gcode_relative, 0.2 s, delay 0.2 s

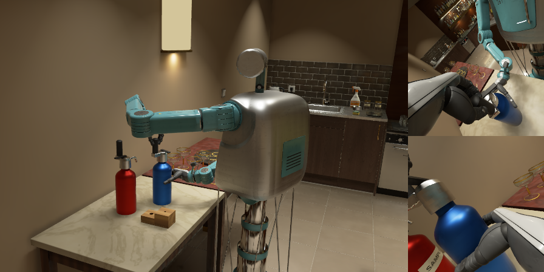R 454 171 984, 39 89 -24, 92 -40 0, 90, tips 16 -7 124, 21 99 126, 4 97 127. L 457 220 1186, 1 0 -100, 2 100 0, 19, tips 20 -31 124, 24 -66 125, 5 -64 125. Base. Camera -866 1311 1668, 65 -71 -25, -73 -68 3

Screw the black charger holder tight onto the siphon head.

T1 G91 G1 X0.0 Y0.0 Z0.0 A0.0 B0.0 C0.0 S75.4
T2 G91 G1 X-0.1 Y-0.7 Z0.1 A-0.1 B0.0 C-4.2 S23.9
T2 M100 (thumb) 0.0 2.5 0.1
T2 M100 (index) 0.6 -2.3 -0.7
T2 M100 (middle) 0.7 -1.9 0.0
